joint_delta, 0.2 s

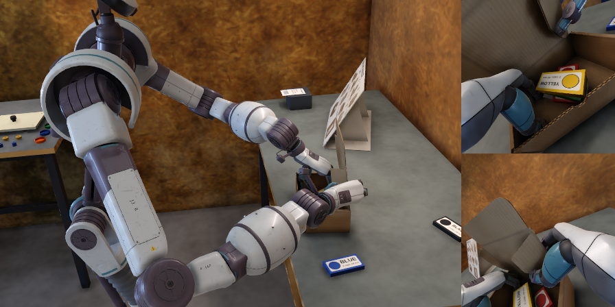R joints 33 44 -36 104 57 -22 56, 701 -101 138, 18 87 -47, 98 -13 12, 30, tips 20 27 153, 30 77 155, 6 77 155. L joints 53 36 -63 107 22 -70 48, 659 63 24, 3 5 -100, -97 26 -1, 50, tips 21 -22 153, 30 -92 155, 6 -93 155. Torso joints 541. Base. Camera 317 -1325 946, 3 88 -47, 99 -7 -7

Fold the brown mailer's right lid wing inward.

R503498500499500498500470t504532491i499482493m501489496 L493498495492484510504502t503500501i500497501m500500501 T499 B500500500
